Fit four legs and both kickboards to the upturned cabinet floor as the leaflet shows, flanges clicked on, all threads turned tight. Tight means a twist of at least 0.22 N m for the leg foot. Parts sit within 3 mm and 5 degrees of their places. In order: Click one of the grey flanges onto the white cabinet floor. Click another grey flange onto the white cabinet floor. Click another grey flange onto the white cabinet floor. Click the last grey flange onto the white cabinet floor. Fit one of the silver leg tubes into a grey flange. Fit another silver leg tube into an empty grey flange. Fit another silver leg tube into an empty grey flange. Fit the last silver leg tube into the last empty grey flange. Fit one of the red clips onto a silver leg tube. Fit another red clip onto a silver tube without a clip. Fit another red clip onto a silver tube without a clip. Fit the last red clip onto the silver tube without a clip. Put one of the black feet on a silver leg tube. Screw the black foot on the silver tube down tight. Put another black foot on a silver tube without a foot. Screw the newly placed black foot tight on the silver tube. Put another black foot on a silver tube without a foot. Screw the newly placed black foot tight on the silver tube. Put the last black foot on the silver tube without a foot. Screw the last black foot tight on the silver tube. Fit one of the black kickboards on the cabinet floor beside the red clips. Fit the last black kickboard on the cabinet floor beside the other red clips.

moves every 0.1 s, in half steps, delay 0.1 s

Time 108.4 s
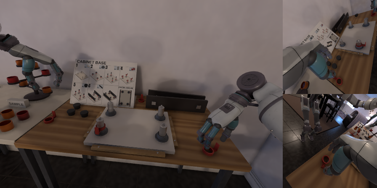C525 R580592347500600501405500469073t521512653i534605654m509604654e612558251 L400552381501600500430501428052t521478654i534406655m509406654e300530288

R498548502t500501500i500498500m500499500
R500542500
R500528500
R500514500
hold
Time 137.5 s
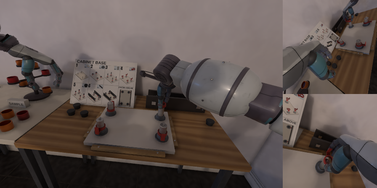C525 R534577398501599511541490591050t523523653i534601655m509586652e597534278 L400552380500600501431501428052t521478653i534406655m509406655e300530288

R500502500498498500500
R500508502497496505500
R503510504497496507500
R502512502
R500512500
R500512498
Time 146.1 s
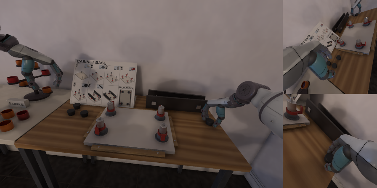C525 R603600394500600500468500595041t522528653i534589655m509590654e611549257 L400552380500600501431501428052t521478653i534406655m509406655e300530288

Rt501504499i499497499m500499499
Rt502518495i499492497m500495497
Rt503525493i498489497m500493496
Rt502522494
Rt502522494i498487497m499491497
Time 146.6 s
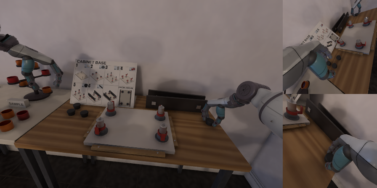C525 R603600394500600500468500595035t522531653i534586654m509585654e611549257 L400552380500600501431501428052t521478653i534406655m509406655e300530288

Rt502521495
Rt502519495i499487497
hold
hold
R498476500
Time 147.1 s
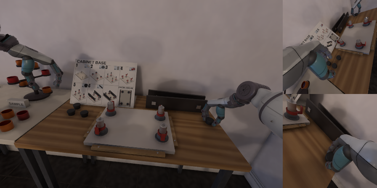C525 R603600394500600500468500595031t521533652i534586654m508584653e611549257 L400552380500600501431501428052t521478653i534406655m509406655e300530288

R493452497e505474495
R471432486502498500500t503521495i498487497m500492498e512466486
R443432473500492500500t502519495m500493498e515468477
R417436463500488500500
R406446456498486500500t503523493i498486496m500492497
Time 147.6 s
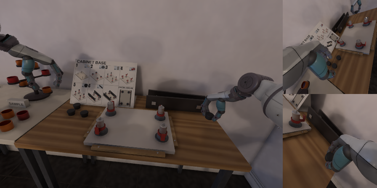C525 R597589391500600501466500594031t521533652i534585654m508583653e613543254 L400552380500600501431501428052t521478653i534406655m509406655e300530288

R399452451498486500500t503526492i498484496m500490497
R397456452498486500500t504529491i497483495m500489496e511480480
R395462450500486502500e509484482
R393466450498484502500e505486491
R392470448498484502500e502490498
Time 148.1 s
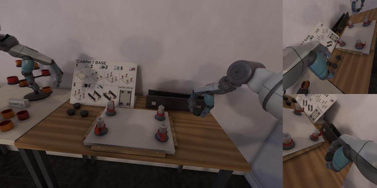C525 R572577380501600501456500590030t521534652i534585654m509583653e616539249 L400552380500600501431501428052t521478653i534406655m509406655e300530288

R393474450498484500500e502488498
R391478451498484502500
R391480451498484502500
R397490454498486502500
R410500458500488500500e494496513
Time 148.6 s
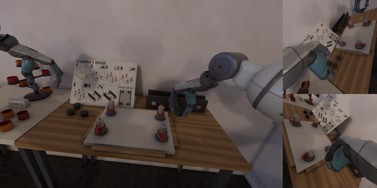C525 R545571367501600501444500583030t521534652i534585654m509583653e616536249 L400552380500600501431501428052t521478653i534406655m509406655e300530288

R434512470498490500500
R456518481498494502500
R480516491
R493510497t503522493i498486496m500492497
Rt503519495i498487497m500494498
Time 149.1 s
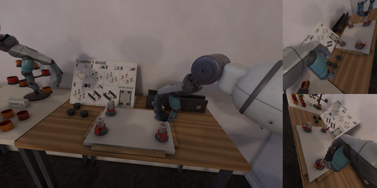C525 R530573360501600500439500579030t521534652i534585654m509583653e615537251 L400552380500600501431501428052t521478653i534406655m509406655e300530288

R500500500
hold
R502502500
R504506497
R505508495
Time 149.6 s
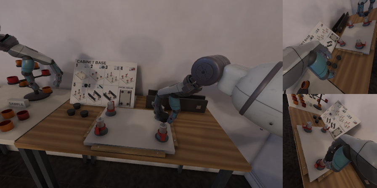C525 R530574360500600500438500579031t521533653i534586654m509583653e615537251 L400552380500600501431501428052t521478653i534406655m509406655e300530288

R505510495
R504510497
R500512500
R500512500
R500514500
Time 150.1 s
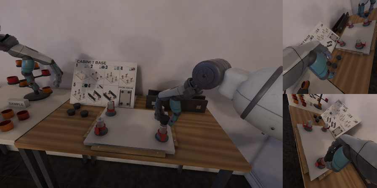C525 R531576359500600500438500579031t521533653i534586654m509583653e616539249 L400552380500600501431501428052t521478653i534406655m509406655e300530288

R500512500
R500514500t503523493i498485496m500492498
R500512502t503525493
R500508502t503521494i498486496m500493498
hold
